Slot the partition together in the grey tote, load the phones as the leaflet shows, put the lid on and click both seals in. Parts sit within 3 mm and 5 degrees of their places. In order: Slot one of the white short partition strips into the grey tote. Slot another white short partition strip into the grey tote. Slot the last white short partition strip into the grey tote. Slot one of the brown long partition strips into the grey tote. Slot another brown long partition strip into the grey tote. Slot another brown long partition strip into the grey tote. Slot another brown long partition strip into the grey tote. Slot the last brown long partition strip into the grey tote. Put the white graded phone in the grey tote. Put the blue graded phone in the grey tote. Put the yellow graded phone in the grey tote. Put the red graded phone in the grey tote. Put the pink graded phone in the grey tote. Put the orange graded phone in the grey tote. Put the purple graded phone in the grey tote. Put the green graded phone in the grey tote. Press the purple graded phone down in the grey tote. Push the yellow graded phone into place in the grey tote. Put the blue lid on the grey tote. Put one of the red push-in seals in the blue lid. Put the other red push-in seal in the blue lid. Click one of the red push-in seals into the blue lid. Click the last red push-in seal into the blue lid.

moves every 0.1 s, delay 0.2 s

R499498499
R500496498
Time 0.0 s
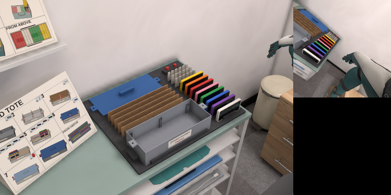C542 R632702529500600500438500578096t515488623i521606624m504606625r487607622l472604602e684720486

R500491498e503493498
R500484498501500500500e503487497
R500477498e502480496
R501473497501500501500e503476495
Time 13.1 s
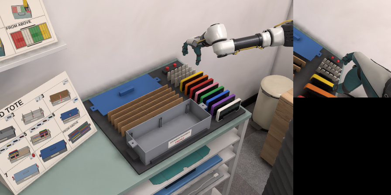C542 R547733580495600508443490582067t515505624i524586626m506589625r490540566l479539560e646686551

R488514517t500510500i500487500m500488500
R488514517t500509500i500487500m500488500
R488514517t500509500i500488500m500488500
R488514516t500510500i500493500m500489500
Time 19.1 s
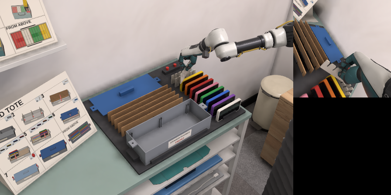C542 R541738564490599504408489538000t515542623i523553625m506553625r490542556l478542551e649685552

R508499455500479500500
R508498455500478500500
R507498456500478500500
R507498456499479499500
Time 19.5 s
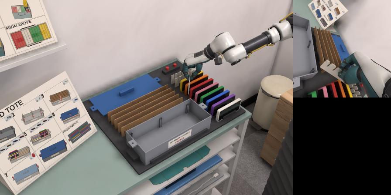C542 R544738547489599502401489511000t515542623i523553625m506553625r490542556l478542551e652675556

R507498456499479499500
R507498456499479500500
R507498457500479500500
R506502463500483500500
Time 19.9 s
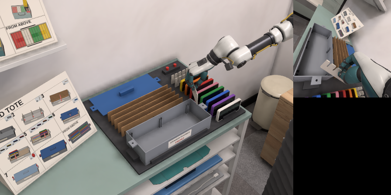C542 R547737530490599498402490482000t515542623i523553625m506553625r490542556l478542551e652675556

R504508473500487500500
R502511484499493500500
hold
hold
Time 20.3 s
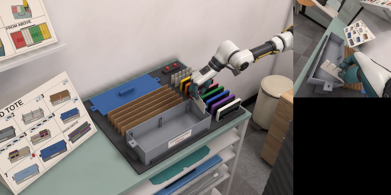C542 R550739518490599496408490462000t515542623i523553625m506553625r490542556l478542551e653687551

hold
R500499499
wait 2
R499499498
R499500498
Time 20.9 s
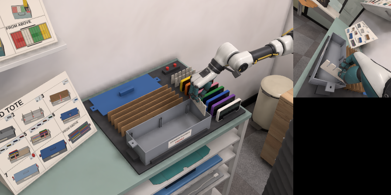C542 R550741517490599495408489462000t515542623i523553625m506553625r490542556l478542551e654690549

hold
hold
hold
R500500499501499501500
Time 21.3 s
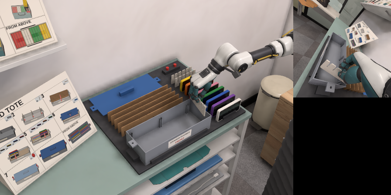C542 R549741517490599495408489462000t515542623i523553625m506553625r490542556l478542551e654691548

R501501500501498501500
R502502500501498502500
R502503500500498502500t505538476r499501500
R501506500500498502500
R501509500500497501500
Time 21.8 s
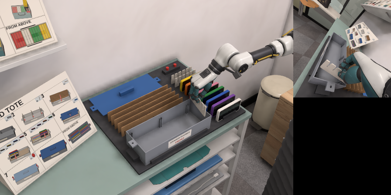C542 R550742517489599496409488460000t515542623i523553625m506553625r490542556l478542551e654691548

R500508499500495500500
R500506498500492500500
R499503499500490500500
R500503500500489500500
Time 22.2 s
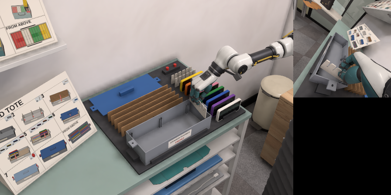C542 R550745517488599495412487455000t515542623i523553625m506553625r490543556l478542551e655692548

R499502500500490500500
R500502499500492500500
R500500498500495500500
hold
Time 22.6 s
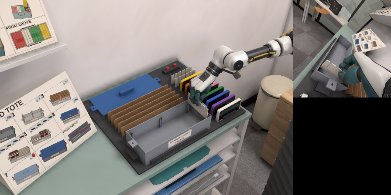C542 R550747517488599494419487443000t515542623i523553625m506553625r490543556l478542551e653691548

R500499499
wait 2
R500501498
R500504498
R500508499
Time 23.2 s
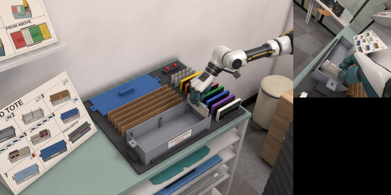C542 R550747517488599493421487441000t515542623i523553625m506553625r490543556l478542551e652691548

R500509499
R500510499
R500511498
R500512499
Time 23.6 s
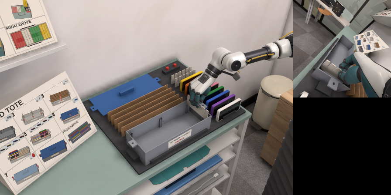C542 R550750517488599493420487441000t515542623i523553625m506553625r490543556l478542551e652694546

R500511499
R500506499
R500502499
hold
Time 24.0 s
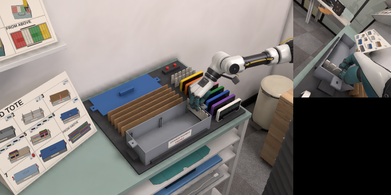C542 R550755517488599493420487441000t515542623i523553625m506553625r490543556l478542551e653700542

hold
R500499498499500499500t501521491i498489496m500489494
Rt499500500i500499500m500499500
R500498499500500500500t500498500i500502500m499502500
Rt500496500i500504500m499504500
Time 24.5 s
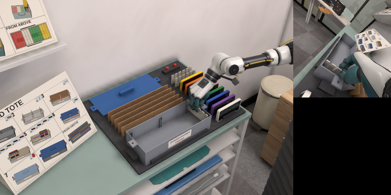C542 R550755517489599493420487441000t515542623i523553625m506553625r490543556l478542551e653700542

Rm499503499
Ri499502499
Ri499500500
Rt499496501
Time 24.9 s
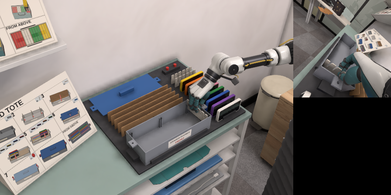C542 R550755517489599493420487441002t516540623i524557625m506557625r490543556l478542551e652700542

Rt499495501
Rt499494501
R501492501
R500479503500502500500t499493501
R499473511500507500500
